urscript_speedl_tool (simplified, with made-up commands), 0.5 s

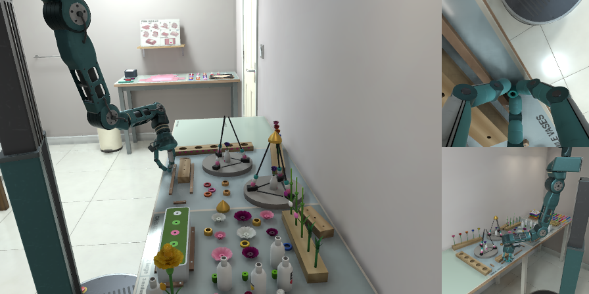R -246 601 1312, 0 100 0, -54 0 84, 12, tips 0 -16 152, 9 5 152, -14 8 153. Base. Camera 620, -1 36 93, 100 3 0

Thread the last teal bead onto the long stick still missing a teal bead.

speedl(in_tool([-0.004, -0.003, -0.026, 0.00, 0.00, 0.00]), a=5)
rq_move(255)
set_thumb([0.000, 0.000, 0.000])
set_index([0.000, 0.000, 0.000])
set_middle([0.000, 0.000, 0.000])
set_base([0.000, 0.000, 0.000])
